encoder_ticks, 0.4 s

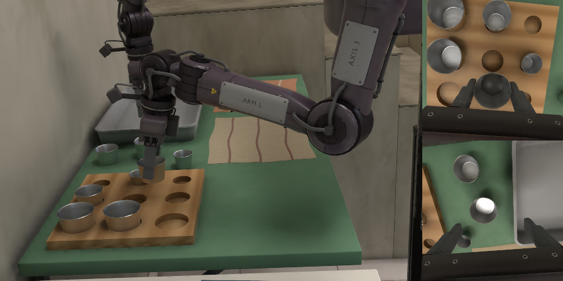R joints 82 37 -96 72 -77 -3 125, 560 -239 132, 0 0 -100, 0 -100 0, 110. L joints 10 2 -28 97 6 -94 22, 504 62 93, 21 0 -98, 1 -100 0, 58. Torso joints 837. Base. Camera 272 1133 556, 9 -93 -36, -99 -7 -8
2982,2464,951,2864,1168,2019,3475,110,2165,2067,1733,3146,2113,981,2303,58,837,0,0,2048

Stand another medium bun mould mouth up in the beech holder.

2982,2465,952,2866,1167,2018,3476,110,2230,2031,1770,3022,2101,1035,2279,56,837,0,0,2048
